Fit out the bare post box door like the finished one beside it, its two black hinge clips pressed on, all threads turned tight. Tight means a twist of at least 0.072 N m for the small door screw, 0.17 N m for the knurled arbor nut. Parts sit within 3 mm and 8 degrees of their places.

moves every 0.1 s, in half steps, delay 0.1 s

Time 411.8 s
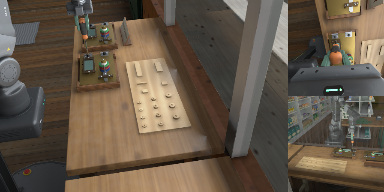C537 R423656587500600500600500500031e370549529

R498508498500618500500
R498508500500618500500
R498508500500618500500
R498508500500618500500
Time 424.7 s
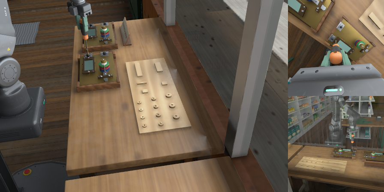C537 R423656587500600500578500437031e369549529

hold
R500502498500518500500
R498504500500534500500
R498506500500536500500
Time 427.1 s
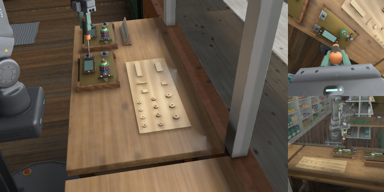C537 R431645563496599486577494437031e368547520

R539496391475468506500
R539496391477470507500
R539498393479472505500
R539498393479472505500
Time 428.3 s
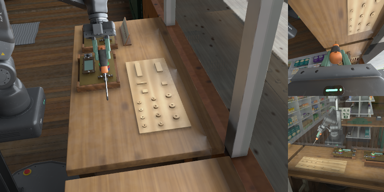C537 R457645494508581442600493504031e377548512

R538534409475466506500
R534548420481472505500
R526560437488482502500
R519570452
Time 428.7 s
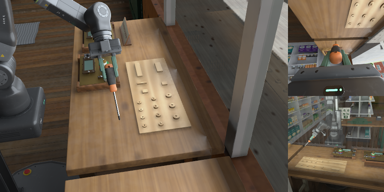C537 R465653476518572433597500526031e386550510

R513578468
R508580477
R502570488
R500556498
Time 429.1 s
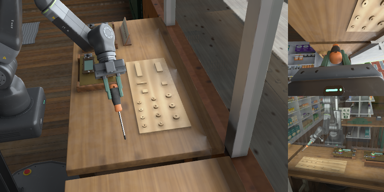C537 R468670469520571432596500528031e400555509

R494546511
R492544523
R489546531
R489552533
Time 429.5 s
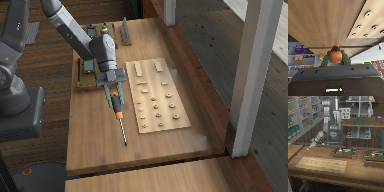C537 R467680472520570431596500528032e409560510

R490552529
R492556525
R493558519
R494556515
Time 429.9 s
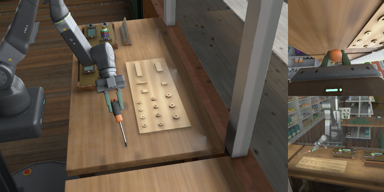C537 R465692478520570431596500528032e418567515

R495542509
R495528505
R498518502
R498516502
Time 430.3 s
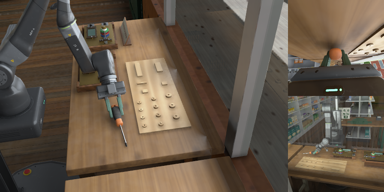C537 R465700480520569431596500528032e425573517

hold
hold
hold
R498500500504500501514
hold
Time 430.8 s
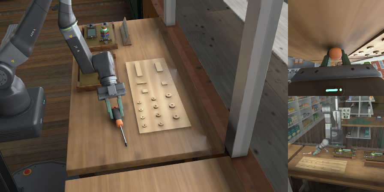C537 R465701480520569431596500528031e427574518

hold
hold
R498494500
R495478503502500500500
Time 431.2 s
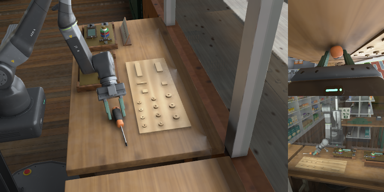C537 R465702480520570432596500528046e426574517

R495460509
R494446511
R495440509502500500500
R497442506510500503500
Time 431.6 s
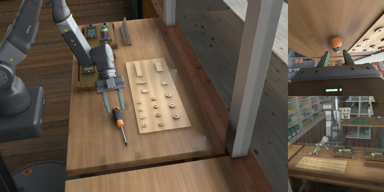C537 R464693482520571432596500528046e420569518

R497444504519500507500
R498442500527500508500
R498440498531502509500
R498440498531502509500
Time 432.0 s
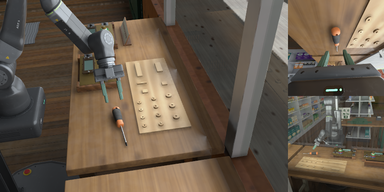C537 R464680482516582444596500528046e405559514

R498444500529500508500
R498454500523498508500
R500468502516498504500
R498484502508500503500
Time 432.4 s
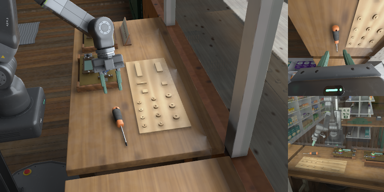C537 R464669482512592462596500528046e393552509

R498494500
hold
hold
hold
hold
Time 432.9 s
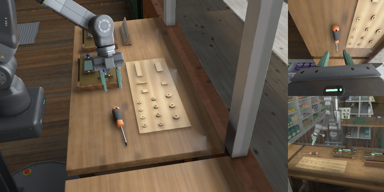C537 R464668482511592463596500528046e391552508

R498500502
hold
hold
hold
hold
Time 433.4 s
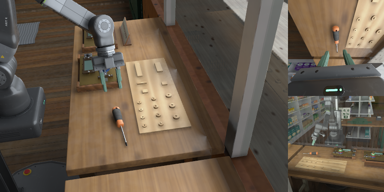C537 R464668482511592463596500528046e391552508

hold
hold
hold
hold
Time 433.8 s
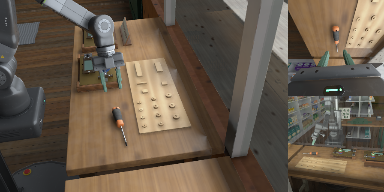C537 R464668482511592463596500528046e391552508

hold
hold
hold
hold
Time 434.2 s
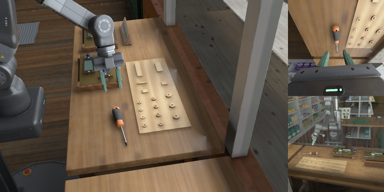C537 R464668482511592463596500528046e391552508

done
